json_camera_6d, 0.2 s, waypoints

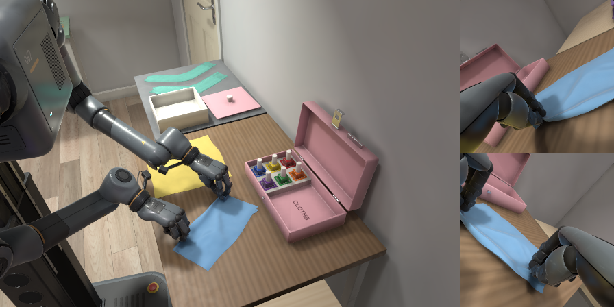R -130 222 945, 35 80 48, 83 -4 -55, 0, tips 16 43 122, 24 51 124, 6 49 123, -14 43 55. L -28 126 1057, 35 82 46, -84 5 54, 0, tips 11 -41 124, 23 -47 124, 6 -51 125, -14 -43 57. Base. Camera 793, -5 -77 -63
{"right": {"position": [-0.130, 0.222, 0.945], "rotation": [0.425, -0.593, 0.684, 0.834, -0.038, -0.551], "gripper": 0.000, "thumb": [0.016, 0.043, 0.122], "index": [0.024, 0.051, 0.124], "middle": [0.006, 0.049, 0.123], "ring": [-0.014, 0.043, 0.055]}, "left": {"position": [-0.028, 0.126, 1.057], "rotation": [-0.420, 0.577, -0.701, -0.839, 0.049, 0.543], "gripper": 0.000, "thumb": [0.011, -0.041, 0.124], "index": [0.023, -0.047, 0.124], "middle": [0.006, -0.051, 0.125], "ring": [-0.014, -0.043, 0.057]}, "base": [0.000, 0.000, 0.000]}

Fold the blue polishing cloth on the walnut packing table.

{"right": {"position": [-0.133, 0.221, 0.945], "rotation": [0.425, -0.593, 0.684, 0.834, -0.038, -0.551], "gripper": 0.012, "thumb": [0.016, 0.027, 0.123], "index": [0.025, 0.069, 0.127], "middle": [0.006, 0.065, 0.126], "ring": [-0.014, 0.041, 0.061]}, "left": {"position": [-0.029, 0.125, 1.058], "rotation": [-0.419, 0.577, -0.701, -0.839, 0.049, 0.542], "gripper": 0.000, "thumb": [0.016, -0.039, 0.122], "index": [0.025, -0.061, 0.125], "middle": [0.006, -0.063, 0.125], "ring": [-0.014, -0.042, 0.062]}, "base": [0.000, 0.000, 0.000]}
